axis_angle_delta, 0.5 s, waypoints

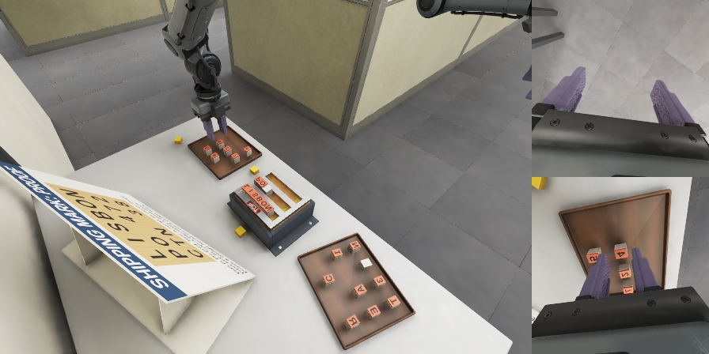R -196 -445 64, 0 1 -100, 34 94 1, 34. L 531 -57 217, 0 0 -100, 0 100 0, 94. Camera 257 -915 561, -34 57 -74, 87 50 -2

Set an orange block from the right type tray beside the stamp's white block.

right position: -0.4 0.2 -1.4; rotation: -0.39 0.14 -0.91 1.1
left position: 0.0 0.0 0.1; rotation: 0.38 -0.85 0.37 0.1
